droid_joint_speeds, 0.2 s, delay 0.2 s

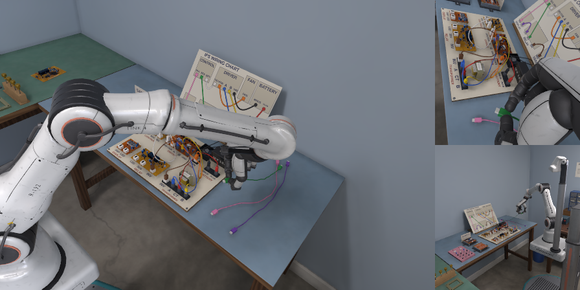R joints 34 29 81 5 90 -119, 586 -230 1008, -17 -2 -99, 63 77 -12, 0, tips 25 52 154, 26 80 156, 9 64 89, -14 62 79, -31 59 72. Torso joints 502. Base. Camera 25 -543 1719, 62 42 -66, 63 -77 11

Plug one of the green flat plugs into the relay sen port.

[-0.14, -0.40, 0.05, -0.07, -0.45, 0.90, 1.00, 0.000, 0.000, 0.000, 0.000, 0.000, 0.000, 0.000, 0.000, 0.000, 0.000, 0.000, 0.000, 0.000, 0.000, 0.000, 0.000, 0.000, 0.000, 0.00]
